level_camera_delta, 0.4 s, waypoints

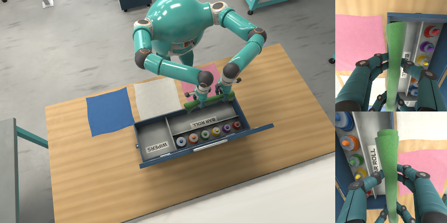R 145 1031 489, -1 100 0, -28 -1 96, 15, tips 0 -18 144, 12 14 146, -12 14 145. L 266 1031 529, 1 100 -1, 27 -1 -96, 15, tips 0 24 144, 12 -8 146, -12 -7 146. Base. Camera 1180, -2 92 39, 100 2 0

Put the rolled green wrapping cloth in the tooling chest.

R500499501500500500485t500517493i500486495m500489496 L500499501500500500485t500483494i500514494m500513494 B508484500
